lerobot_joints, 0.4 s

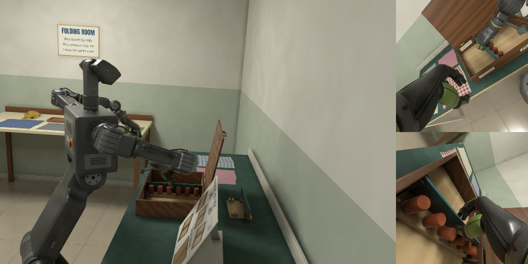R joints 71 10 -105 98 15 -57 48, 468 102 72, 45 -12 -89, 48 87 13, 19, tips 16 28 125, 24 63 125, 6 63 125, -10 40 66, -21 39 60. L joints 57 109 -61 127 106 -46 -16, 334 378 249, -1 -1 -100, -85 52 0, 30, tips 15 -25 125, 23 -69 126, 6 -70 126, -10 -41 66, -21 -39 60. Torso joints 473. Base. Camera -302 -1457 777, 49 84 -23, 87 -49 6
{"right_j1.pos": 70.9, "right_j2.pos": 10.3, "right_j3.pos": -105.3, "right_j4.pos": 97.7, "right_j5.pos": 15.2, "right_j6.pos": -56.9, "right_j7.pos": 48.0, "right_grip.pos": 20, "right_thumb_x.pos": 16.0, "right_thumb_y.pos": 28.4, "right_thumb_z.pos": 124.8, "right_index_x.pos": 23.6, "right_index_y.pos": 62.6, "right_index_z.pos": 125.1, "right_middle_x.pos": 6.4, "right_middle_y.pos": 63.2, "right_middle_z.pos": 125.3, "right_ring_x.pos": -9.6, "right_ring_y.pos": 40.1, "right_ring_z.pos": 66.0, "right_little_x.pos": -21.3, "right_little_y.pos": 39.2, "right_little_z.pos": 59.7, "left_j1.pos": 57.4, "left_j2.pos": 108.7, "left_j3.pos": -61.5, "left_j4.pos": 126.8, "left_j5.pos": 106.4, "left_j6.pos": -46.1, "left_j7.pos": -15.6, "left_grip.pos": 31, "left_thumb_x.pos": 15.0, "left_thumb_y.pos": -24.6, "left_thumb_z.pos": 124.6, "left_index_x.pos": 23.2, "left_index_y.pos": -69.0, "left_index_z.pos": 125.9, "left_middle_x.pos": 6.4, "left_middle_y.pos": -69.7, "left_middle_z.pos": 125.6, "left_ring_x.pos": -9.7, "left_ring_y.pos": -40.6, "left_ring_z.pos": 65.7, "left_little_x.pos": -21.4, "left_little_y.pos": -38.8, "left_little_z.pos": 59.7, "t1.pos": 472.8, "forward.pos": 0.0, "left.pos": 0.0, "turn_left.pos": 0.0}

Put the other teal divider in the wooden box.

{"right_j1.pos": 79.5, "right_j2.pos": 15.3, "right_j3.pos": -103.5, "right_j4.pos": 108.1, "right_j5.pos": 25.1, "right_j6.pos": -59.2, "right_j7.pos": 43.9, "right_grip.pos": 19, "right_thumb_x.pos": 15.8, "right_thumb_y.pos": 30.7, "right_thumb_z.pos": 124.8, "right_index_x.pos": 23.6, "right_index_y.pos": 62.5, "right_index_z.pos": 125.2, "right_middle_x.pos": 6.0, "right_middle_y.pos": 63.5, "right_middle_z.pos": 125.2, "right_ring_x.pos": -9.7, "right_ring_y.pos": 40.1, "right_ring_z.pos": 65.6, "right_little_x.pos": -21.1, "right_little_y.pos": 39.2, "right_little_z.pos": 59.7, "left_j1.pos": 57.4, "left_j2.pos": 108.9, "left_j3.pos": -61.5, "left_j4.pos": 126.9, "left_j5.pos": 106.4, "left_j6.pos": -46.1, "left_j7.pos": -15.7, "left_grip.pos": 32, "left_thumb_x.pos": 14.9, "left_thumb_y.pos": -24.3, "left_thumb_z.pos": 124.8, "left_index_x.pos": 23.3, "left_index_y.pos": -69.7, "left_index_z.pos": 125.4, "left_middle_x.pos": 6.4, "left_middle_y.pos": -69.7, "left_middle_z.pos": 125.6, "left_ring_x.pos": -9.7, "left_ring_y.pos": -40.6, "left_ring_z.pos": 65.4, "left_little_x.pos": -21.1, "left_little_y.pos": -39.3, "left_little_z.pos": 59.3, "t1.pos": 472.9, "forward.pos": 0.0, "left.pos": 0.0, "turn_left.pos": 0.0}
